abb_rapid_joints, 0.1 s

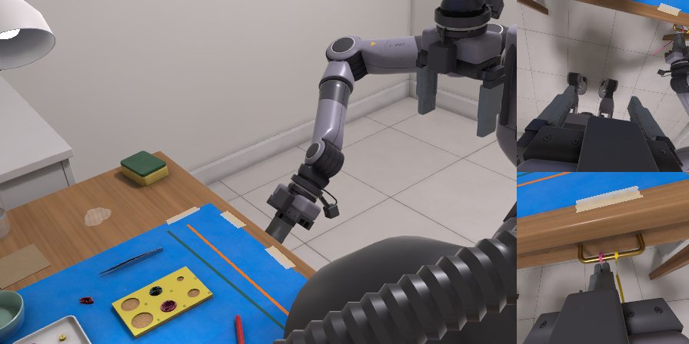R joints 77 65 -101 104 -153 39 -106, 562 -348 667, 76 1 -65, 0 -100 -1, 1. L joints 136 -7 -106 58 -41 98 -118, 401 -48 998, 0 0 -100, 0 -100 0, 94. Torso joints 164. Camera 1033 443 1385, -44 -74 -51, -82 57 -11
T_ROB_R: MoveAbsJ [77.1,64.9,-101.3,103.6,-152.6,39.5,-106.2], vmax, fine, tool0;
T_ROB_R: g_MoveTo 1.3;
T_ROB_L: MoveAbsJ [135.8,-6.8,-105.5,58.5,-41.0,98.2,-117.6], vmax, fine, tool0;
T_ROB_L: g_MoveTo 94.0;
Set_torso [163.7];

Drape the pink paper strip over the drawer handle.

T_ROB_R: MoveAbsJ [77.1,64.9,-101.3,103.7,-152.6,39.5,-106.3], vmax, fine, tool0;
T_ROB_R: g_MoveTo 13.3;
